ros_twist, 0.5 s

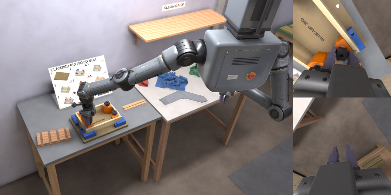R 231 -180 228, 0 0 -100, -23 -97 0, 22. L 271 705 108, 0 0 -100, -88 47 0, 33. Base. Camera -1039 721 1420, 74 -21 -64, -21 -97 8

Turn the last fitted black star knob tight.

right_twist: {linear: {x: 0.000, y: 0.000, z: 0.000}, angular: {x: 0.00, y: 0.00, z: 0.00}}
right_gripper: {position: 0.022}
left_twist: {linear: {x: 0.000, y: 0.000, z: 0.004}, angular: {x: 0.00, y: 0.00, z: 0.04}}
left_gripper: {position: 0.047}
cmd_vel: {linear: {x: 0.000, y: 0.000}, angular: {z: 0.000}}
